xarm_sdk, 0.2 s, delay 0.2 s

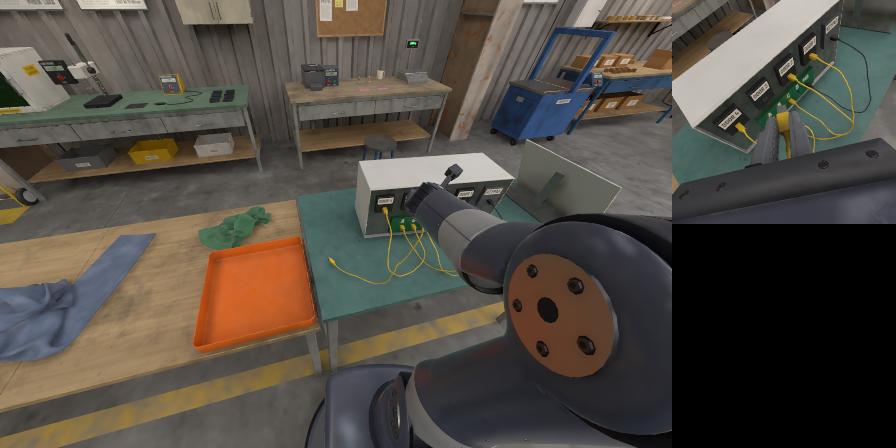R 515 -117 353, 71 -40 -58, -48 -88 2, 15. Base. Head 0 45. Camera 22 153 760, 71 0 -70, 0 -100 0
arm.set_servo_cartesian([515.1, -116.5, 353.4, 177.8, -54.8, -26.9])
arm.set_gripper_position(115)
base.move(0.0, 0.0, 0.0)
head.move(0.0, 44.7)

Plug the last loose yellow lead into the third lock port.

arm.set_servo_cartesian([565.4, -141.9, 278.7, 176.5, -53.6, -8.9])
arm.set_gripper_position(0)
base.move(0.2, 0.0, 0.0)
head.move(0.1, 44.7)
